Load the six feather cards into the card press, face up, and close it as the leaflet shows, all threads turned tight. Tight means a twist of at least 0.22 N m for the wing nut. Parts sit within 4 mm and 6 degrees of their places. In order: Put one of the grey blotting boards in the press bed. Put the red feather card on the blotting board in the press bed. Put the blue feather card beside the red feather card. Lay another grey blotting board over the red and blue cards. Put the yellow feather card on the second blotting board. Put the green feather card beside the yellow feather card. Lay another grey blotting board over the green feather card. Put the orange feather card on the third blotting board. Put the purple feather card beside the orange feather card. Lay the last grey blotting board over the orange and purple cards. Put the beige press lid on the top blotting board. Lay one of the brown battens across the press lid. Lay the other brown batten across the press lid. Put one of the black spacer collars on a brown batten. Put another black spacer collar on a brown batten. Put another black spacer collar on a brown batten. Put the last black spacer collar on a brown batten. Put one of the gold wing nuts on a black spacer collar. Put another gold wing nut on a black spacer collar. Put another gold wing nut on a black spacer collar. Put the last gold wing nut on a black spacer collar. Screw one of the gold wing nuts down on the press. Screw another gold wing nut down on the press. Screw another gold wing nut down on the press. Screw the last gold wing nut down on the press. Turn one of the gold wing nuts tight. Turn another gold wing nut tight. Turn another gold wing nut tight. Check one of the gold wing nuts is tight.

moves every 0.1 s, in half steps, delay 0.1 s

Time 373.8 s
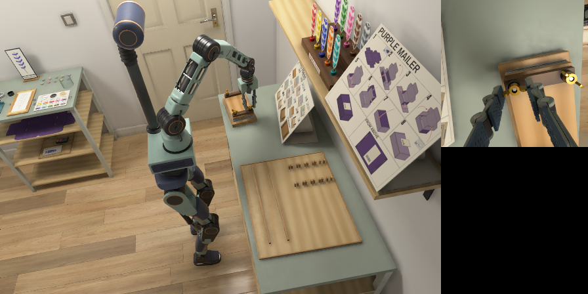C547 R501821619501600500402501479036e460693566

R497500504500608500500
R497500504500610500500
R497500504500612500500
R497500504500610500500
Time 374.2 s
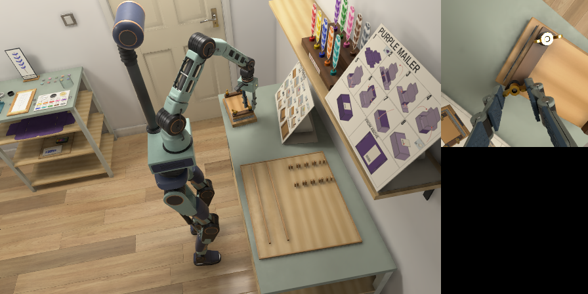C547 R501821619501600500418501557036e455693572

R499500504502610498500
R499500504502610498500
R499500504500612500500
R499500504500610500500
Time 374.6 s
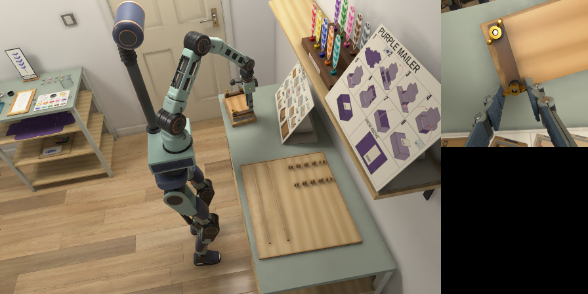C547 R501821619501600500489500599036e450693577

R499500504500608500500e471506530
R500500502500608500500
R500500502500610498500
R500500502500612498500
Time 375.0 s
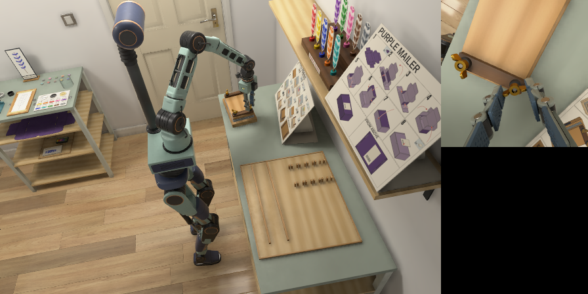C547 R501821619501600500566500575036e444694583

R500500502500610498500
R500500500502610498500
R500500500502608498500
R500502500500612498500
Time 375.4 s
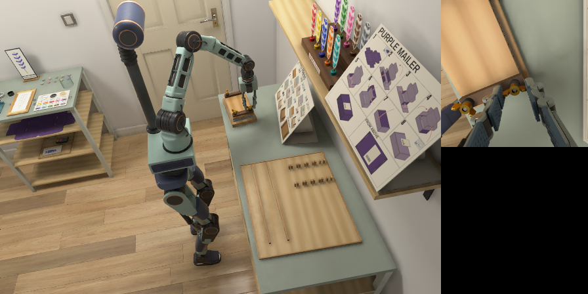C547 R501821619500600500600500502036e439696589

R500502500498610500500
R498502500500610500500
R498502500500610500500
R498500500500584500500e476520527
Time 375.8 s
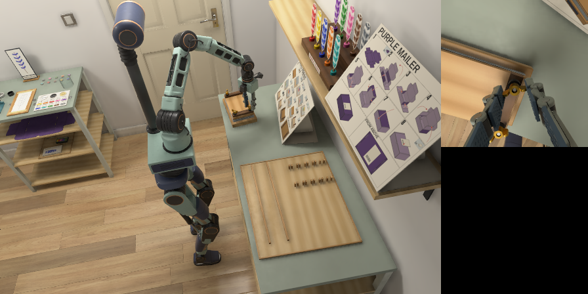C547 R501821619501600501568500426036e434699594

R498500500500540500500
R498500500500510500510
hold
hold
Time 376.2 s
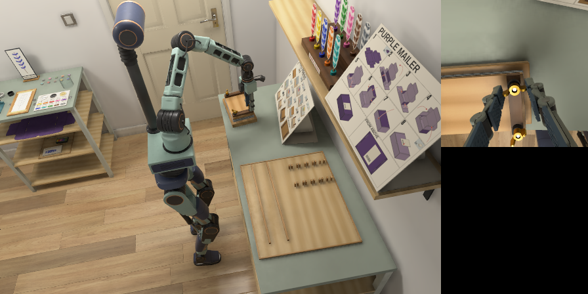C547 R501821620501600501544500410041e430702598

hold
hold
hold
hold
R500500500498450500500
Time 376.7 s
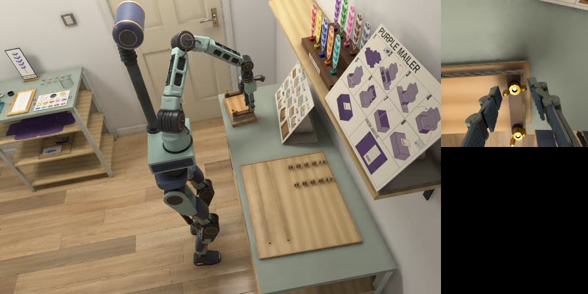C547 R500821619501600501545500410047e430702598

R502500500498400500500
R502500500500384500500
R502500500500384500500
R500500502500382500500
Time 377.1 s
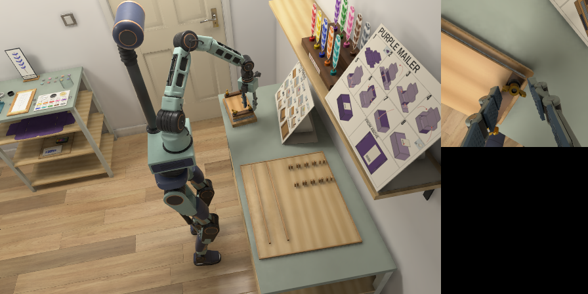C547 R501822619501600500592499461047e434699594

R500500502500382500500
R500500500500382502500
R500500500500384502500
R500498502500384500500
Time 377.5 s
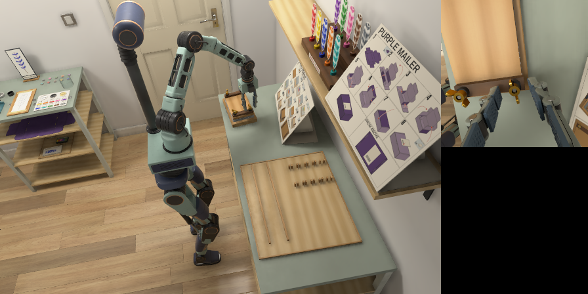C547 R501822620501600500588499547047e441696587

R498500502500382500500
R498500500500382500500
R500500500500380500500
R500500500500384500500
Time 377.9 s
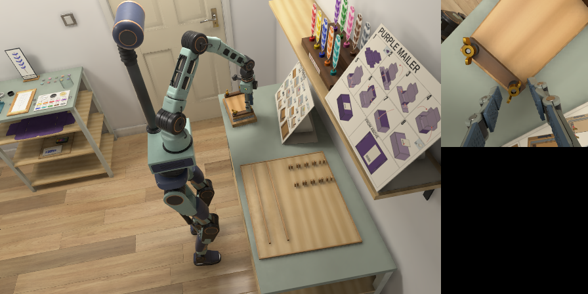C547 R501822620501600500517500598047e447693581

R500500500500384500500
R500500500500380500500
R498500500498380500500
R498500500498384500500
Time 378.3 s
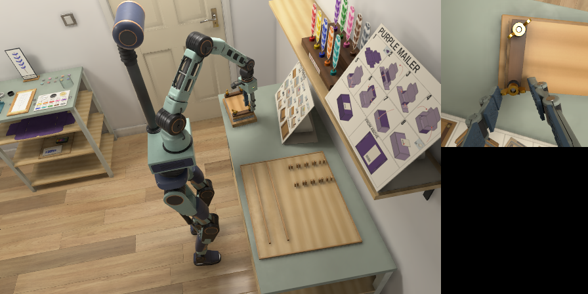C547 R501822620501600500434501575047e453693575

R500500500500384500500e522502477
R500500498500382502500
R500500498500384500500
R500500500500384500500
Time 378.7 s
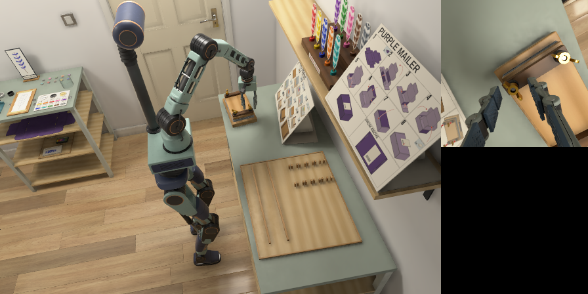C547 R501822620501600500400501495047e458693569

R498500500498384500500
R500500500498382500500
R500500498500384502500
R502500498500382502500
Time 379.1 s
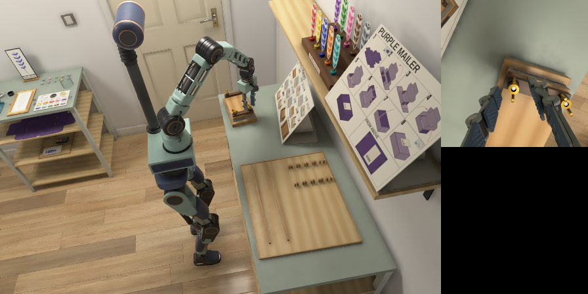C547 R500822620501600500441501419047e464694563

R502500498500382500500
R500500500500384500500
R500500500500390500500
R502502500500432500500
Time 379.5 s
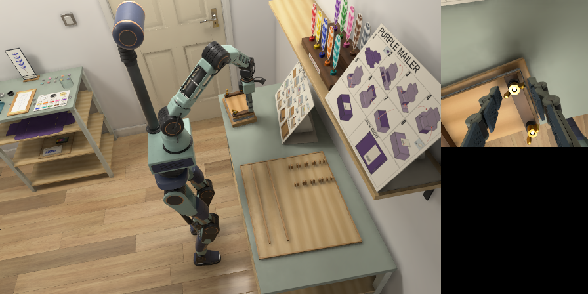C547 R501821619501600500525500403047e470697557

hold
hold
hold
R500500500500500500480
hold
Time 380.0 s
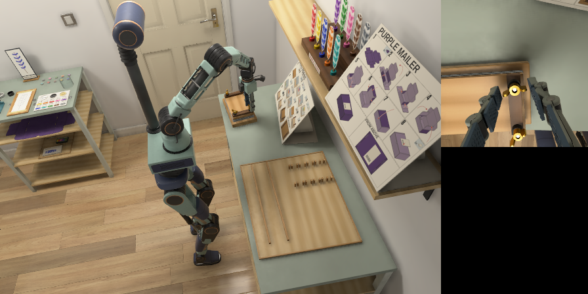C547 R501822619501600500544500410047e472699555

hold
hold
R498500500500508500500
R498500500500550500500
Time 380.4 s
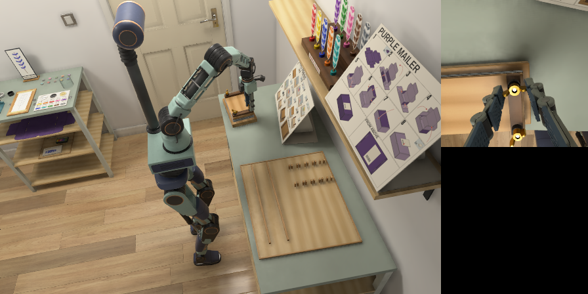C547 R501822619501600500544500410036e472699555

R498498500500594500500
R498498502500614500500
R498498502500618500500
R496500501500618500500
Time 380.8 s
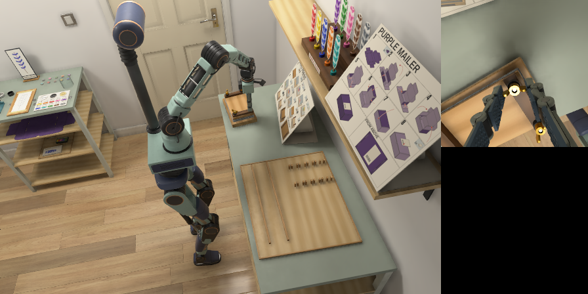C547 R501822619501600500488500401036e468696559

R496500501500616500500e467486532
R496500501502620500500
R495500503500620498500
R495498503500616498500
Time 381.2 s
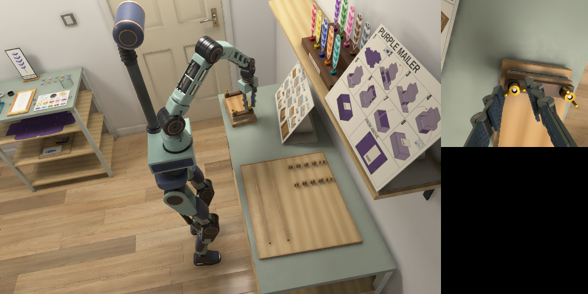C547 R501822619500600500414500448036e462694565

R497500504500618500500
R497500504502616500500
R497500504500616498500
R497500504500618500500
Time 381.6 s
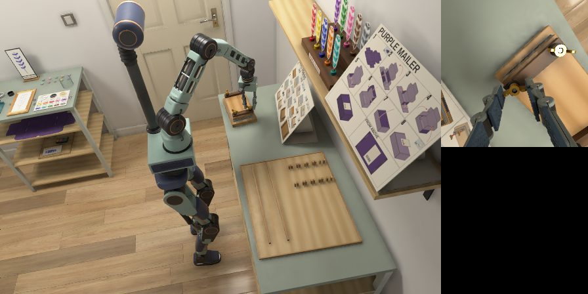C547 R501822619501600500405501533036e456693571

R497500504500616500500
R499500504500618498500
R499500504500608498500
R499498504500566500500
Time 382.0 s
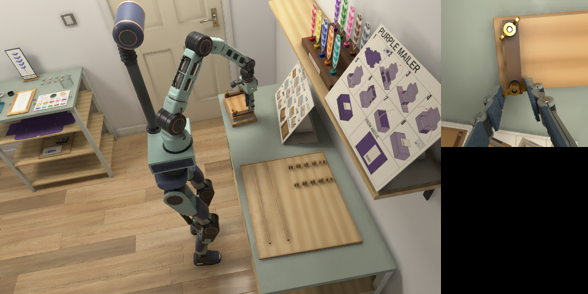C547 R501822619501600500467500594036e451693577

R499498504500524500510
hold
hold
hold
